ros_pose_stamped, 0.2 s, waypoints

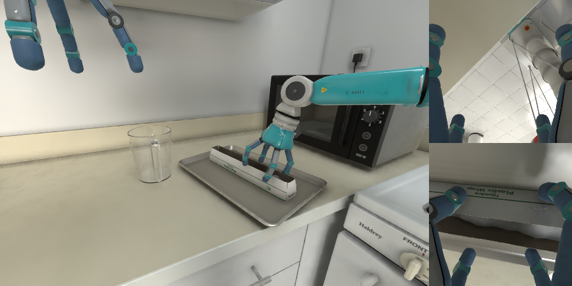R 526 -353 55, 17 24 -95, -85 52 -2, 88, tips 0 -51 123, 55 0 123, 0 50 123, -51 0 123. L 419 21 309, 0 0 -100, 0 -100 0, 126, tips 0 73 123, 73 0 123, 0 -73 123, -73 0 123. Camera 161 -38 294, 86 -39 -34, -41 -91 0
right_pose: {position: {x: 0.5261, y: -0.3528, z: 0.0545}, orientation: {x: -0.487, y: 0.861, z: 0.063, w: 0.136}}
right_gripper: {position: 0.0878}
right_thumb: {thumb_x: 0.0000, thumb_y: -0.0508, thumb_z: 0.1228}
right_index: {index_x: 0.0551, index_y: 0.0000, index_z: 0.1233}
right_middle: {middle_x: 0.0000, middle_y: 0.0504, middle_z: 0.1234}
right_ring: {ring_x: -0.0508, ring_y: 0.0000, ring_z: 0.1232}
left_pose: {position: {x: 0.4188, y: 0.0211, z: 0.3090}, orientation: {x: -1.000, y: 0.000, z: 0.001, w: 0.000}}
left_gripper: {position: 0.1261}
left_thumb: {thumb_x: 0.0000, thumb_y: 0.0727, thumb_z: 0.1231}
left_index: {index_x: 0.0728, index_y: 0.0000, index_z: 0.1231}
left_middle: {middle_x: 0.0000, middle_y: -0.0728, middle_z: 0.1231}
left_ring: {ring_x: -0.0728, ring_y: 0.0000, ring_z: 0.1231}

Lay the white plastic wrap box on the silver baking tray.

right_pose: {position: {x: 0.5250, y: -0.3539, z: 0.0783}, orientation: {x: -0.487, y: 0.860, z: 0.063, w: 0.137}}
right_gripper: {position: 0.1073}
right_thumb: {thumb_x: 0.0000, thumb_y: -0.0602, thumb_z: 0.1235}
right_index: {index_x: 0.0614, index_y: 0.0000, index_z: 0.1233}
right_middle: {middle_x: 0.0000, middle_y: 0.0611, middle_z: 0.1233}
right_ring: {ring_x: -0.0610, ring_y: 0.0000, ring_z: 0.1233}
